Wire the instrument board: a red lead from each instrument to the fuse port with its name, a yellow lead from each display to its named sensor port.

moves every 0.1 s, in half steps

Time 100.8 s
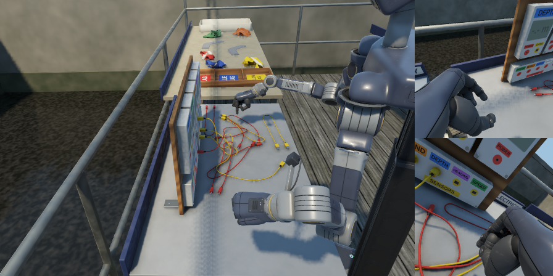C532 R534682600473596497406474521000t521544580i517548625m506544575r490540566l478539560e644647570 L521644388504579561599503489015t515474624i515432626m507457574r490460566l478461559e582662386

hold
hold
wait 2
Rt500500506i499507502
Rt498493527i498525504
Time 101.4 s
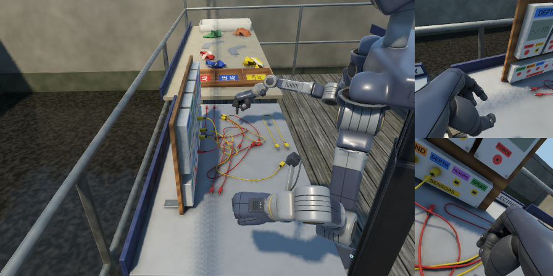C532 R534682600473596497406474521000t521544582i517550625m506544575r490540566l478539560e644647570 L521644388504579561599503489015t515474624i515432626m507457574r490460566l478461559e582662386

R503498499t496470542i498544502
Rt495452535i499548497l501500500
Rt496452515i500535495
Rt498472501
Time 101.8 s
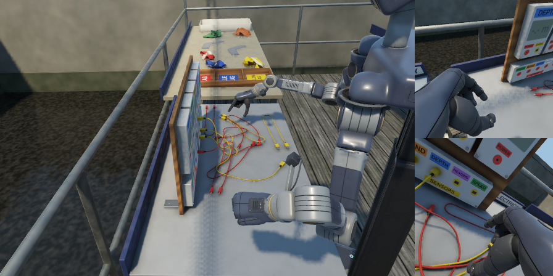C532 R534682600473596497406474521057t516500626i515599626m506544575r490540566l478539560e645647570 L521644388504579561599503489015t515474624i515432626m507457574r490460566l478461559e582662386

Rt499488497
hold
R502498496t500504501i500497501
R503498484494500499500t500513501i500489501
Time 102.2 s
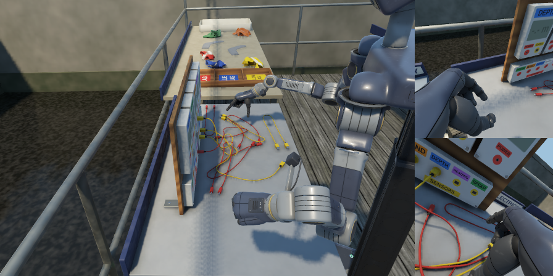C532 R534682600473596497406474521070t515489623i515605624m506544575r490540566l478539560e645647570 L521644388504579561599503489015t515474624i515432626m507457574r490460566l478461559e582662386

R504498465486502496500t500515499i500489501
R506494446476502494500t500512496i500488497
R508494430469502496500t500510490i500487488
R510492421467504497500t501511484i501486483
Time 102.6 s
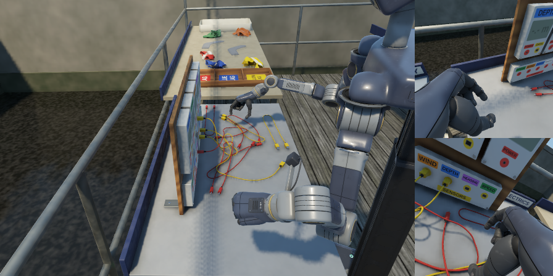C532 R535681589476595482405481526042t515507620i515586621m506544575r490540566l478539560e645649569 L521644388504579561599503489015t515474624i515432626m507457574r490460566l478461559e582662386

R509490419466506494500t501511487i501489487e505512489
R509504419464506493500t501512492i501490494e504516485
R509522419465506496500t501510497i501490498e506526470
R504544425470506498500t501505499i501494499e507534459
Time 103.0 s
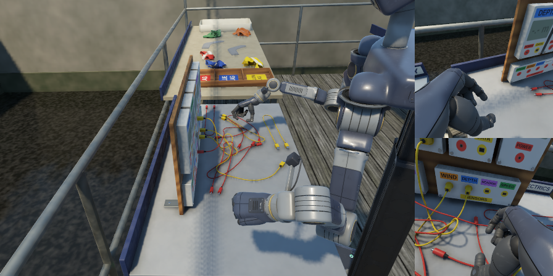C532 R536682570478588458406492534020t517522607i517571608m506544575r490540566l478539560e647653564 L521644388504579561599503489015t515474624i515432626m507457574r490460566l478461559e582662386

R499560436479504498500t500501500i501495500e503532458
R496558453489502500500e499526467
R494544469t500501500
R496524485t500503500
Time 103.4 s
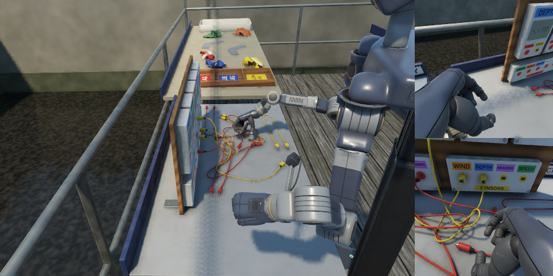C532 R535694559478584450407497536016t517524607i518566608m506544575r490540566l478539560e647659556 L521644388504579562599503489015t515474624i515432626m507457574r490460566l478461559e582662386

hold
Rt500503499i500496499m500500499r500500499l500500499
Rt500502500i499500500r501500500l501500500
R503500499t500504499i500497499
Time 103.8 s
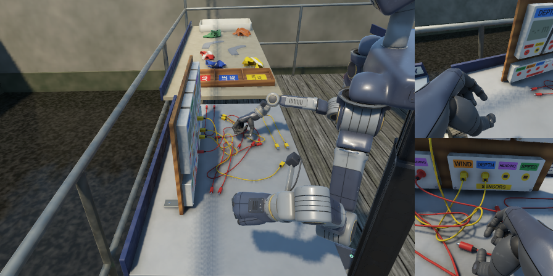C532 R535695558477584450407496536012t517527606i518564607m506544574r490540565l478539559e647659556 L521644388504579561599503489015t515474624i515432626m507457574r490460566l478461559e582662386

R496514485t501500500i500502500r500500501
R489530469500502500500
R490538467t500499500
R494540478
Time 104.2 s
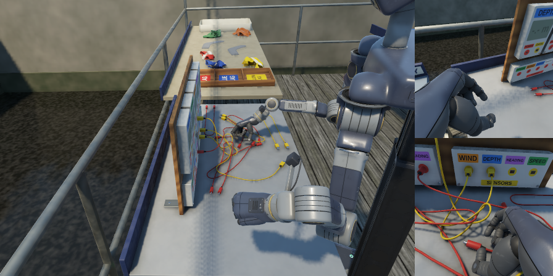C532 R533700553477584450407497537012t518528606i518566607m506544574r490540566l479539560e646661553 L521644388504579561599503489015t515474624i515432626m507457574r490460566l478461559e582662386

R497534486
R499526493
R501514498
R502504501
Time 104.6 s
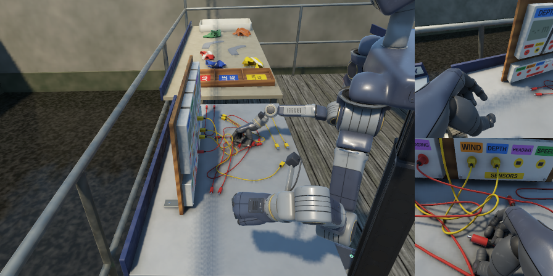C532 R532706551477584450407496537012t518528606i518566607m506544574r490540566l479539560e645663551 L521644388504579561599503489015t515474624i515432626m507457574r490460566l478461559e582662386

hold
Rt499499501
Rt499502501i500497500
R503504499t499504501i500495500
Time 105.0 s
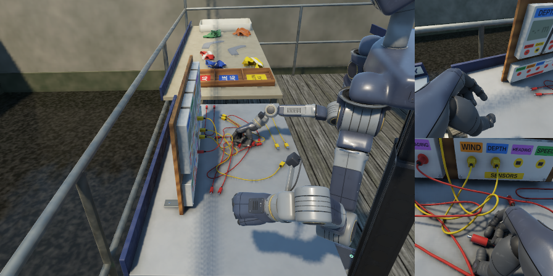C532 R532706551477584450407497537011t518529606i518565608m506544574r490540566l479539560e645663551 L521644388504579562599503489015t515474624i515432626m507457574r490460566l478461559e582662386

hold
Ri500495500
R500506500t499502500i500495500
Rt499502500i500495500
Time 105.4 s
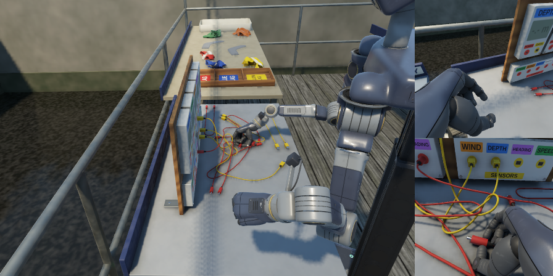C532 R532706551477584450407496537004t519532606i518559608m506544574r490540566l479539560e645663551 L521644388504579562599503489015t515474624i515432626m507457574r490460566l478461559e582662386

R502502501t499503501i500498500
R502482501t499502500i500497499
R500454500500502500500t500508496i502491495m500500498r500500498l500500498e503492514
R491424496500506500500t501512494i503487493m500500497r500500497l500500497e498488519
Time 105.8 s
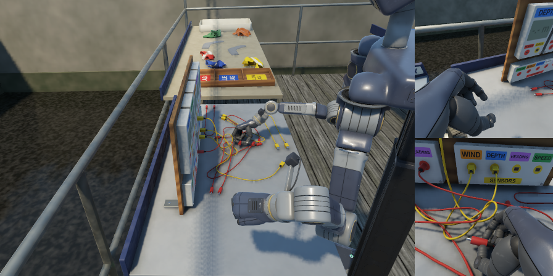C532 R532700551477584451408497538002t518533606i519557608m507544573r490540565l479539559e645662552 L520644388505579561599503489015t515474624i515432626m507457574r490460566l478461559e582662386

R484408491500512500500t501508496i502491496m500500497r500500497e489486521
R475400487500516500500m500500497r500500497l501500497
R468398484500520500500t501510495i497491495m500500497r500500497
R463398480500522500500t501512494i500489494m500500497r500500497l501501498
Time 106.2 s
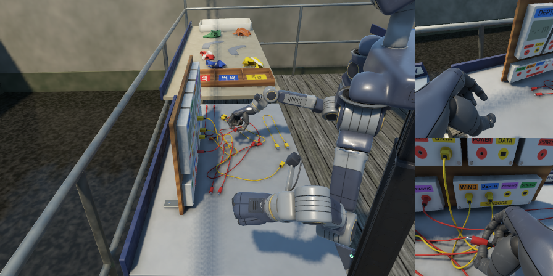C532 R525678548471584455413497550001t518534606i518556608m507544569r490540561l479539555e640659557 L521644388504579561599503489015t515474624i515432626m507457574r490460566l478461559e582662386

R462400477500524500500t501513493i502487493m500500497r500500497l500500498
R463404469500528500500t502515492i503486492m500500497l500500498e436472523
R465412459499532502500t502516491i503485491m500500497r500501497l500500498e428470515
R474430448499534502500t502517490i503484490m500500497l500501498e428476500
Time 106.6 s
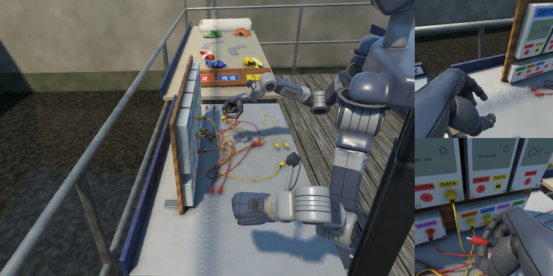C532 R517658541461584462426496567001t518534606i519556608m507544565r490540558l479540553e626653561 L521644388504579561599503489015t515474624i515432626m507457574r490460566l478461559e582662386

R484452436500536500500m500501498e428482485
R493472430500538500500m500501498r499501499l500501499e431490473
R498486428500538500500e433492463
R501494431500538500500e435490459
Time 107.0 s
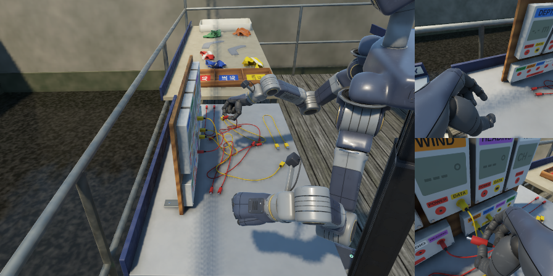C532 R515653526453584475448497585002t518534606i519556608m507545563r490541557l478541551e612650556 L521644388504579561599503489015t515474624i515432626m507457574r490460566l478461559e582662386

R502498435500538500500r500502499l500501499
R500502439500538500500
R500510444500536500500t502513493i503487493
R499530447500536500500t501509496i502491496r500501499
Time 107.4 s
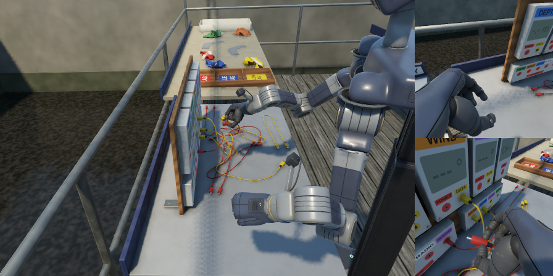C532 R514655513448584489474496596002t518534606i518556608m507545562r490543556l478542551e598648544 L520644388504579562599503489015t515474624i515432626m507457574r490460566l478461559e582662386

R498552449498536499500t501508496i502492496
R495574450498536499500e473502436
R494590454500534500500e477502436
R482594460500530500500t501509495i501491494e478498434
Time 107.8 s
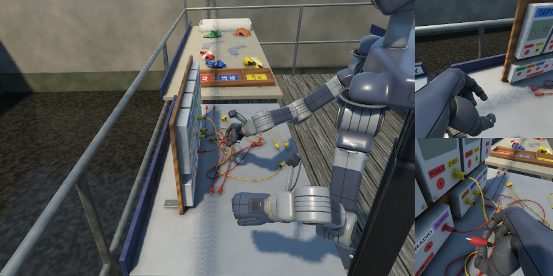C532 R512672503447585503500496600002t518534607i520557609m507545562r490543555l478542550e592648530 L521644388504579562599503489015t515474624i515432626m507457574r490460566l478461559e582662386

R471592466500526500500t501511494i501489493
R453576478500520500500t501512493i501488492
R437554488498512499500t502514492i502487491
R440532498t502516491i502485490
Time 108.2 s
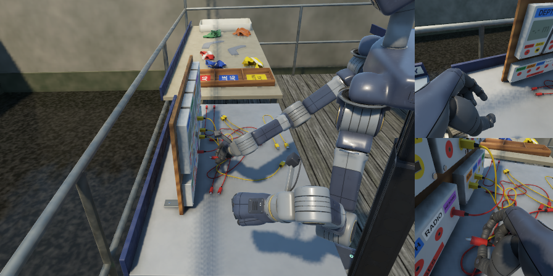C532 R500687499448585510513496599002t517534606i520556608m507545562r490543555l478542550e586644515 L520644388504579561599503489015t515474624i515432626m507457574r490460566l478461559e582662386

R453516504t502517490i501484490
R474506504
hold
R502498501t502516491i503485491
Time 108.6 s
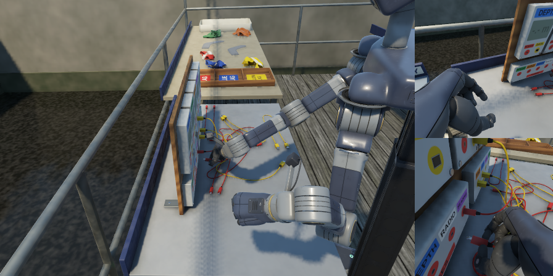C532 R495689499448585509513497599001t517534606i519556608m507545562r490543555l478542550e583639510 L521644388504579562599503489015t515474624i515432626m507457574r490460566l478461559e582662386

Rt502511494i502489494
Rt501508496i501492496
hold
hold
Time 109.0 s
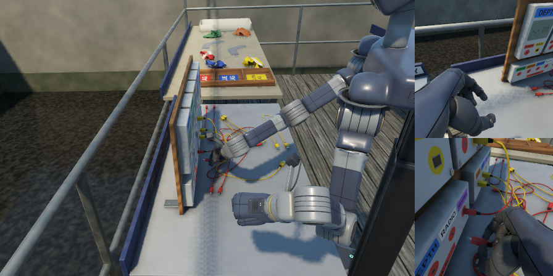C532 R495689499448585509513497599002t518534606i518557608m507545562r490543555l478542550e583639510 L520644388504579562599503489015t515474624i515432626m507457574r490460566l478461559e582662386

hold
R485502504500502500500
R467506506
R470502504499502502500i502491495
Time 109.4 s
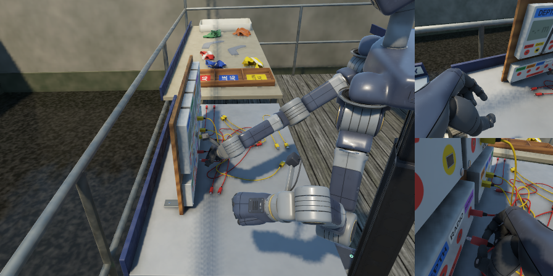C532 R490690500448585510514497599002t518534607i518557608m507545562r490543555l478542550e581636506 L521644388504579561599503489015t515474624i515432626m507457574r490460566l478461559e582662386

R484498502t501510495i502489494
R492496503t501509495i502490494
R495498502t501508496i502492495
R499494502
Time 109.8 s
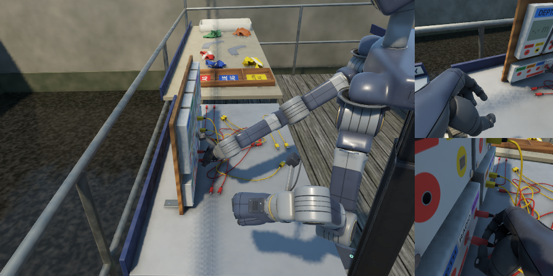C532 R488690500448585510514497599002t517534606i519557608m507545562r490543555l478542550e579632501 L521644388504579561599503489015t515474624i515432626m507457574r490460566l478461559e582662386

R502492501
R502492501t501509495i501490494
R500492500t502511494i502488493
R499492502t502513493i503487492
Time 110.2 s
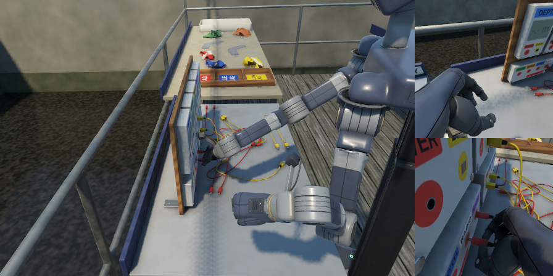C532 R488689500448585510514497599002t517534606i518557608m507545562r490543555l478542550e579631502 L521644388504579562599503489015t515474624i515432626m507457574r490460566l478461559e582662386

R497494501t503515492i503486491
Rt503516491i503484490
Rt503517491
hold
